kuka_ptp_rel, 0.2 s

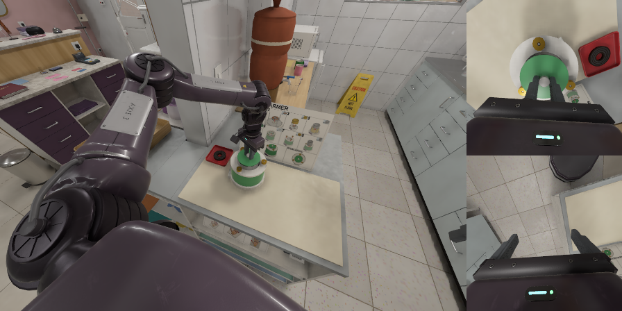R joints 147 55 -141 103 -84 28 126, 459 -353 336, 0 0 -100, 0 100 0, 110. L joints 106 37 -121 83 -71 15 116, 552 245 173, 0 0 -100, 34 94 0, 22. Torso joints 844. Base. Head 34 48. Camera 123 43 693, 55 37 -74, 55 -83 0

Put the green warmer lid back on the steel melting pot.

L: PTP_REL {A1 -0.60, A2 -0.11, A3 -0.05, A4 -0.24, A5 0.44, A6 -0.32, A7 -0.01}
L: GRIP(15.9)
